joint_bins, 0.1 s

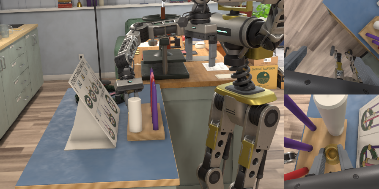R joints 86 29 -102 79 -68 46 -41, 534 -32 953, 10 56 -82, 98 -18 0, 28. L joints -35 137 42 86 127 -90 26, 458 306 1203, 0 0 -100, 0 -100 0, 110. Torso joints 469. Base. Camera 1261 1358 1507, -46 -83 -30, -87 49 -4

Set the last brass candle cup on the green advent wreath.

133 143 121 145 118 120 146 1 127 127 127 130 127 130 129 255 132 128 128 128
